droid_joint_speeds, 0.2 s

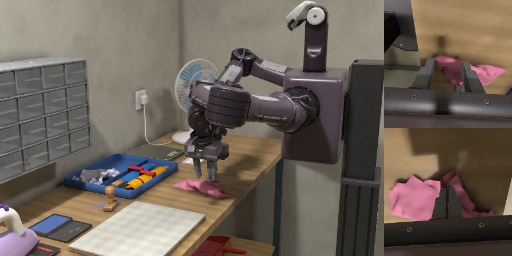R joints 109 2 -109 102 -69 14 101, 380 58 860, 0 0 -100, -100 2 0, 2. L joints 129 71 -122 136 -71 19 63, 342 202 917, -1 -26 -97, 100 -5 0, 43. Torso joints 648. Base. Camera -156 1450 1405, 39 -89 -24, -92 -40 -1

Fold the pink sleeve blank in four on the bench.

[0.09, 0.17, 0.06, 0.16, -0.06, 0.05, -0.01, 1.00, 0.00, 0.00, 0.00, 0.00, 0.00, 0.00, 0.00, 0.61, 0.000, 0.000, 0.000, 0.00]
